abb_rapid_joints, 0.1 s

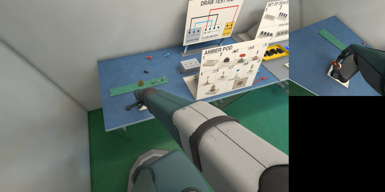R joints -88 15 120 14 11, 58 496 49, -12 -9 -99, 19 97 -12, 5, tips 18 32 107, 18 59 108, 7 44 66. Torso joints 491. Base. Head 64 60. Camera -31 232 625, 22 44 -87, 90 -44 0
MoveAbsJ [-87.8,15.3,119.8,14.1,11.1], vmax, fine, tool0;
g_MoveTo 4.6;
Set_thumb [17.9,32.3,106.5];
Set_index [18.4,59.5,108.2];
Set_middle [6.6,44.3,66.4];
Set_torso [490.5];
Set_base [0.0,0.0,0.0];
Set_head [63.9,60.4];

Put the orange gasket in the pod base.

MoveAbsJ [-87.4,15.2,120.6,13.7,10.7], vmax, fine, tool0;
g_MoveTo 0.7;
Set_thumb [17.5,34.4,105.3];
Set_index [18.4,56.0,106.7];
Set_middle [6.6,44.3,66.3];
Set_head [63.8,60.4];
